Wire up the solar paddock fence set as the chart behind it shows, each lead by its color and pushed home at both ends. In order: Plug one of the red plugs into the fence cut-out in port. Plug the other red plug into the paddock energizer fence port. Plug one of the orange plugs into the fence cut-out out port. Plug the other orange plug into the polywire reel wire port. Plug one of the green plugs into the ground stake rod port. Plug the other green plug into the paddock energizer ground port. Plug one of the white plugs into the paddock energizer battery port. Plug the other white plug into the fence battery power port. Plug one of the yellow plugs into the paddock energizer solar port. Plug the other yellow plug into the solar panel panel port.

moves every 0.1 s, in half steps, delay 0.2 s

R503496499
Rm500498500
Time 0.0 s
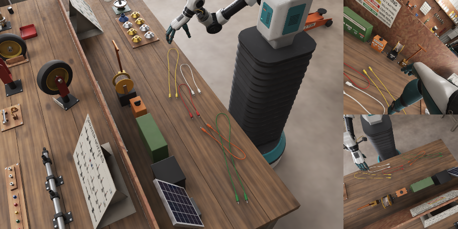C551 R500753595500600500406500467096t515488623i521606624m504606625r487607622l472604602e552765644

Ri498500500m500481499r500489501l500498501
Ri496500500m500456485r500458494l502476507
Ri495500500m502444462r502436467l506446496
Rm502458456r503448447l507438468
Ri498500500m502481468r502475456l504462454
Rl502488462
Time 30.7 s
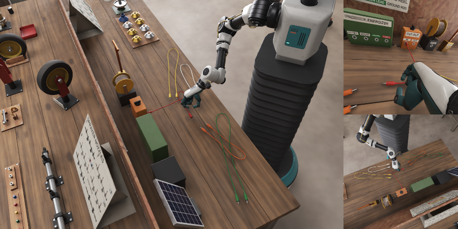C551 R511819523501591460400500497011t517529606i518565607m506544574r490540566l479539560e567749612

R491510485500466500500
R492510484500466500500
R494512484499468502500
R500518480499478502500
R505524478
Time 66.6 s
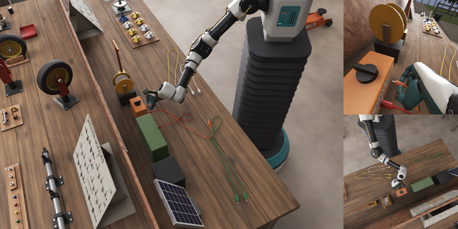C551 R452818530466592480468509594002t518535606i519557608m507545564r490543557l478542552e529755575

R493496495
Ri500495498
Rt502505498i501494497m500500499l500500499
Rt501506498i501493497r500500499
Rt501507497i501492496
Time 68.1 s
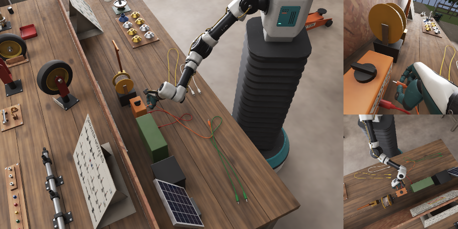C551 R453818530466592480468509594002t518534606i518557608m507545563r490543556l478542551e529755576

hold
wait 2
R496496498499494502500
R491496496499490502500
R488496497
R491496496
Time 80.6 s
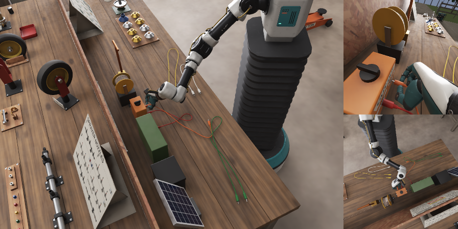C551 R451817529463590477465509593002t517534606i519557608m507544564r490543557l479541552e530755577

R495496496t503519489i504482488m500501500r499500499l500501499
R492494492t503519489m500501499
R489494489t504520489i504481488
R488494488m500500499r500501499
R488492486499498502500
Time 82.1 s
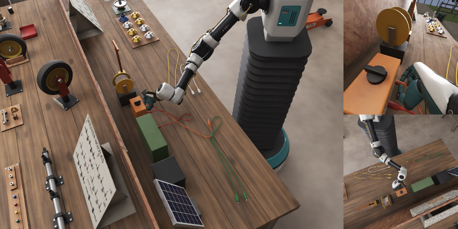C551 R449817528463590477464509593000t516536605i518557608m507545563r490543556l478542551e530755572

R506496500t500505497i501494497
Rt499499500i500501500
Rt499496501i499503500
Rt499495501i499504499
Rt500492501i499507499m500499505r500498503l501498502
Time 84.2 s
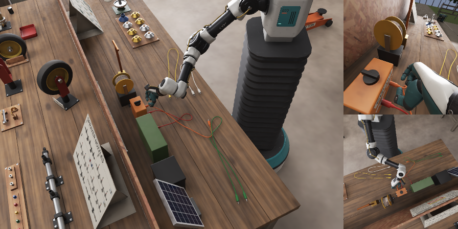C551 R455809530468592478460508591011t517529606i518565608m507544574r490540566l479539560e525750584

R543488501520456463500
R539490499518454462500
R539494499515454463500
R538496498514454462500
R538498498513452464500
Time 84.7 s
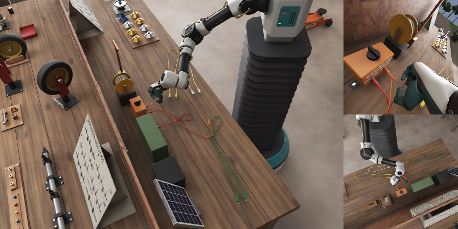C551 R466806531504599487432512573011t517529606i518565608m507544574r490540566l479539560e518741591

R538498496511452463500
R538500496510452465500
R538502496508452466500
R538502496507450468500
R538502496505448467500
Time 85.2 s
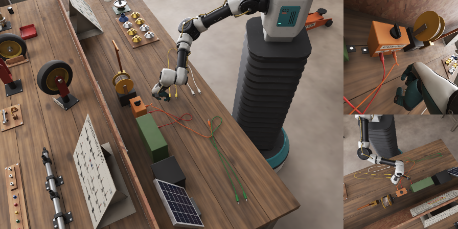C551 R476807531535594504415530543011t517529606i518565608m507544574r490540566l479539560e515736592

R538502496505450467500
R538502496502448468500
R541504495500448468500
R540504497500448470500
R541506495498448469500
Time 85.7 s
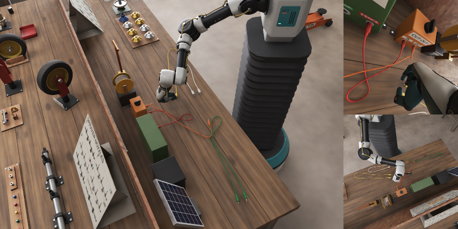C551 R486808531553581527416553505011t517529606i518565608m507544574r490540566l479539560e515737590

R540504497497448471500
R541504495495448470500
R541504495494448472500
R541506495493448471500
R543504496491448470500
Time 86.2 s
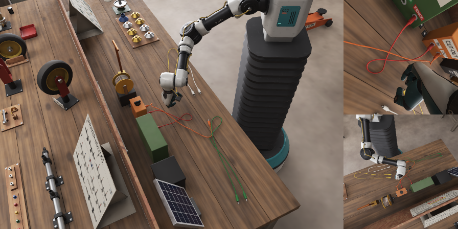C551 R496809531555568549438572470011t517529606i518565608m507544574r490540566l479539560e518741587

R544504499488448471500
R542504498487448473500
R542504498487448473500
R543504496486448472500
R544504499484450472500
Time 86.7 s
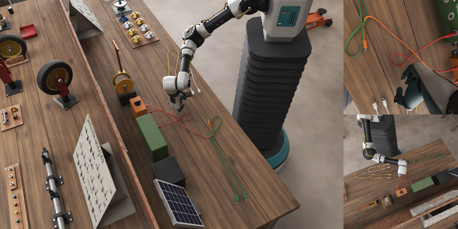C551 R505811531544561566476579443011t517529606i518565608m507544574r490540566l479539560e521745585

R544504499483450473500
R543502501481450473500
R544502499478450474500
R541502500478450474500
R541502500478452474500
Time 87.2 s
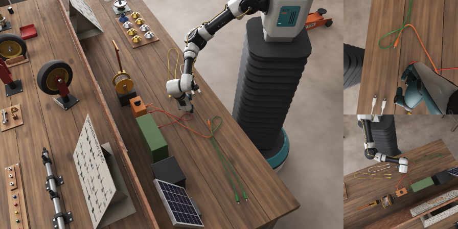C551 R515813530528563572522569431011t517529606i518565608m507544574r490540566l479539560e523749585

R543502501477452473500
R542502502474452474500
R540502502472452473500
R540502504472454473500
R540502502471456475500
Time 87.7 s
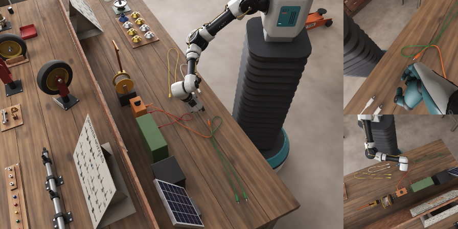C551 R524814530514574566563545437011t517529606i518565608m507544574r490540566l479539560e525751586

R540504504470456474500
R540504504470456474500
R540504504468456474500
R535502504471462477500
R527500503475470481500
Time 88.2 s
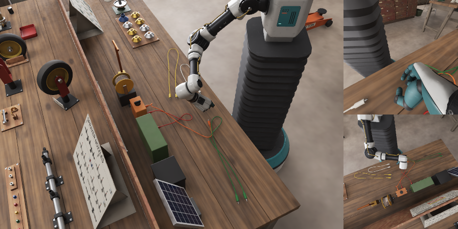C551 R533816530509587549590514459011t517529606i518565608m507544574r490540566l479539560e527753588

R519500501482480486500
hold
hold
R503498499500500500500
hold
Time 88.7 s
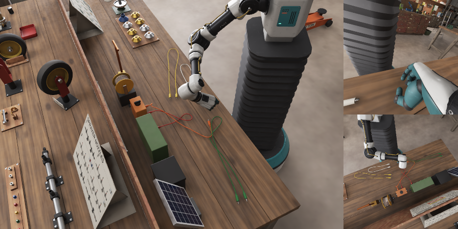C551 R537817530511591539596500473011t517529606i518565608m507544574r490540566l479539560e527753589

B500500501
R500496500 B502496509
B505488525
B508480542
B511474556
B513470565
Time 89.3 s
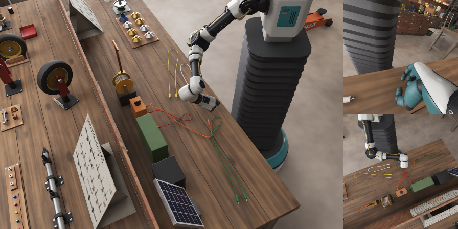C551 R537817524508592539598500479011t517529606i518565608m507544574r490540566l479539560e523753580

B515467570
B514469567
B513472561
B510478548
B507485533
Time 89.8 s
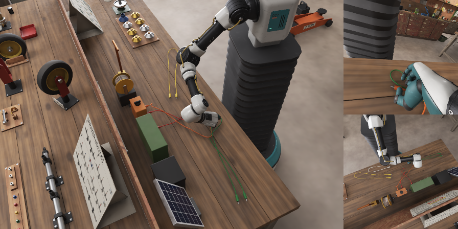C551 R536817496500591541600499503011t517529606i518565608m507544574r490540566l479539560e510753549

R505496504 B503494515
hold
hold
hold
hold
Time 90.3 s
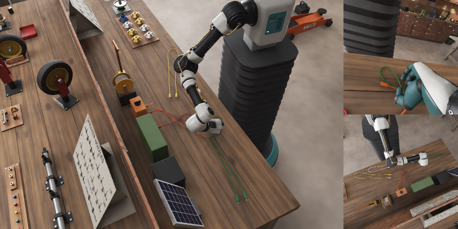C551 R538817490497591540600500509011t517529606i518565608m507544574r490540566l479539560e508753541

hold
hold
hold
hold
hold
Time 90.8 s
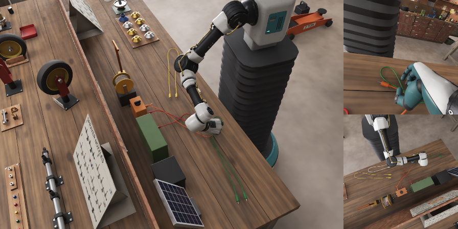C551 R537817490497591540600500508011t517529606i518565608m507544574r490540566l479539560e508753541

hold
hold
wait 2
R482488527500496506500t499489501i498512500
R459480557498494514500t498484508i497521513
R445484575499492519500t499480516i498523518
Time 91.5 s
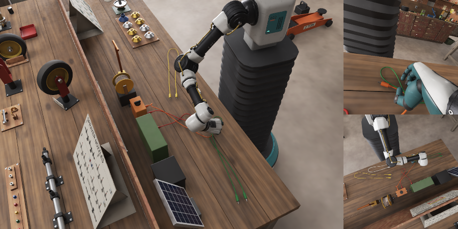C551 R537817490497591540600500508011t517529606i517566608m507544574r490540566l479539560e506752542

R449492570498492516500t500488513i500506509
R470498546500494511500t500495504i501501500
Rt499492504i500505502
R502498501t501493503
R503496497500500500500i500506503
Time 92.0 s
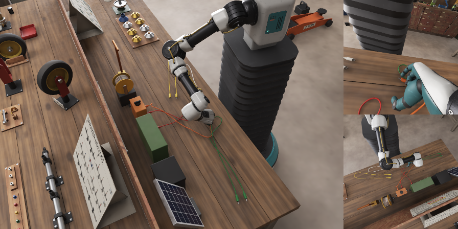C551 R526815504483591539598512514041t516509621i515585621m507544574r490540566l479539560e493735548

Rt501497501
R502500501t499498500
R499512508t498499500
R498524514
R501526513
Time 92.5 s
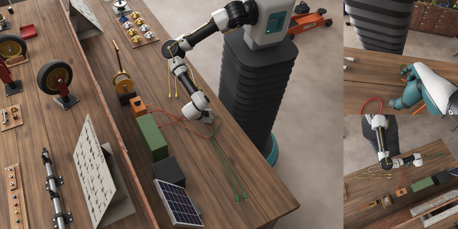C551 R526815504483591539598512514053t516500624i515593625m507544574r490540566l479539560e493736548

R502522505
R505512498
R508504497
R523500492
R540498488
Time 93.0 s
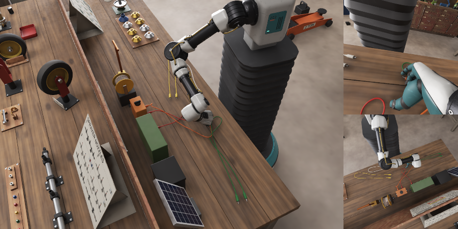C551 R526821506483591539598512514053t515500624i515593625m507544574r490540566l479539560e497742551

R552498485
R550494484
R532480490
R511466489501500498500t500503500i500495498
R500474454501500487500t501509495i500487486
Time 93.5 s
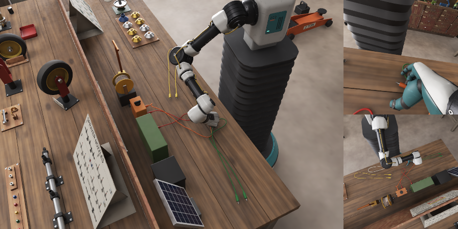C551 R536821503483591539598512514053t515500624i515593625m507544574r490540566l479539560e503750551

R505490415503500477500t500512487i500486483
R509500426504500480500t501512483i501490485
R508500464502500490500t500509487i501491494
Rt501511493i501490499
Rt501510498i501490500
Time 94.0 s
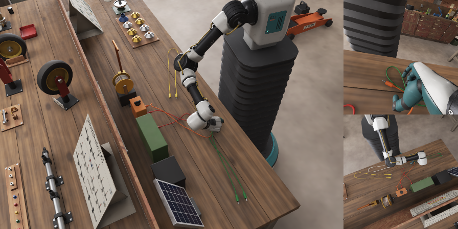C551 R537817491494591540599500514031t516514611i516577608m507544574r490540566l479539560e509754541

R500496504t501510499i500495500
Rt500502500i500498499
Rt500503498i501493497m500500498r500500498l500501498
Rt500499500i500498500m499500500r500500501l500501500
Rt501502500i500500501r500500501
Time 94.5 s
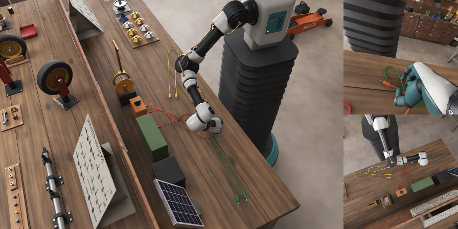C551 R537817491494592540599500514014t517526607i517566607m507544574r490540566l479539560e509754541

R502502505t500504499i500497499m499500500r500500501l500499500
R499520528500506500500t501511496i502490495m500500497r500500497l500500497
R498538547500510500500t500501500i500501500m501500500r500501500l500499500
R497542549r500500501l500500501
R500534537m500500502
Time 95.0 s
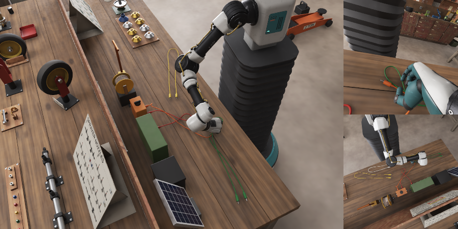C551 R537820494495591540599500512003t518533604i519558605m506543572r490540564l478539558e507753545

R500524522
R502514512
R501506503
hold
R502500501
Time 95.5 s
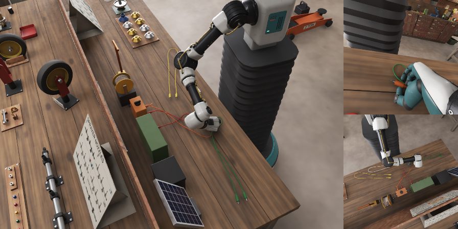C551 R536827501496592540599500510010t517529606i518565607m506543574r490540566l478539560e508754549

Rt500504501i500496501
hold
Ri500496501
Rt499503500i500495500
Rt499498500i500495500
Ri501495500
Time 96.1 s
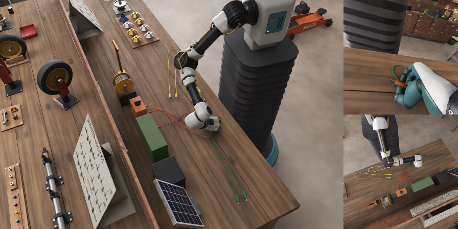C551 R536827501496592540599500510005t518532607i518562608m506543574r490540566l478539560e508754549

Ri501494500
hold
Rt500499500i500494500
hold
Ri501494499
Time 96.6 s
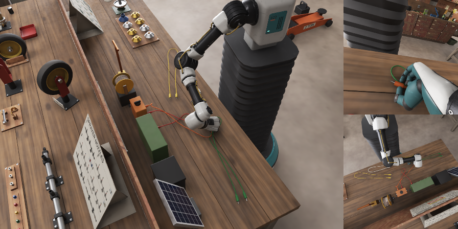C551 R537827501496592540599500510005t518530606i519557609m506543574r490540566l478539560e508754549

Ri501494499
Ri501494498
Rt500503499i500496498r500500499
Rt500507498i501493496m500500498r500500497l501501498
Rt501510496i502491494m500500497
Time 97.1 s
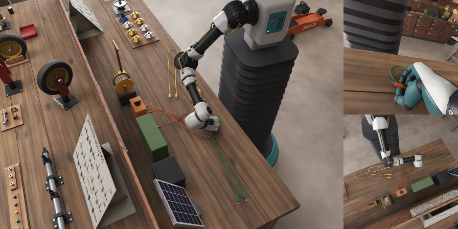C551 R537827501496592540599500510005t518529607i519555609m506543574r490540566l478539560e508754548

Rt500509496i502490494m500500497r500500497l501501497
Rt500508496i502489494m500500497r500500497
Rm500500497r500500497l500500498
Rm500500497r500500497l500500498
hold
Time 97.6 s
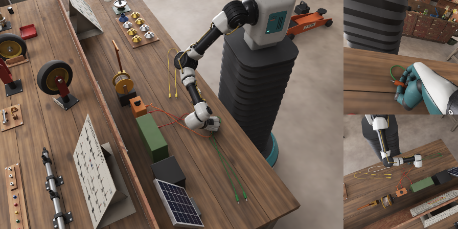C551 R536827501496592540599500510001t519534606i519555609m506543570r490540562l479540556e507754549

Rt500507497m500500497r500501497l500501498
R500488500
R500464500m500500497r500501497l500501498
R501448492500510506500
R504448480498524514500m500501498r500501498l500501498
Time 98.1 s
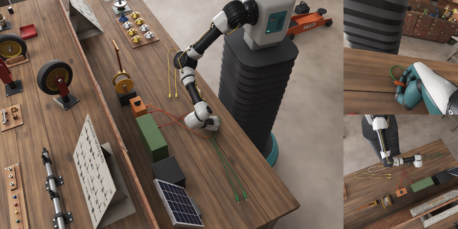C551 R536824501496592540600500510001t518534606i518556610m506543565r490541558l478541553e505752549

R504458469499538523500t500504498i502491495
R505468463498544525500t500503499i502492496m500501499r499502499
R504476458499546528500r499501500
R503480456501548529500m500500501l501499500
R503482456506548528500r500500501l501499501
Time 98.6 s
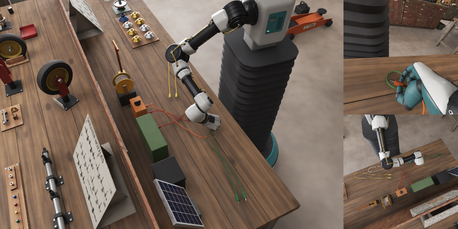C551 R536815494491591541596518481002t518533607i520556610m506545563r490543556l478542551e497741548

R503484456507548529500
R504486458510546528500
R505486457511546526500
R503486456513546525500t500505497i500491495
R501488455515548526500t500504497i500492495
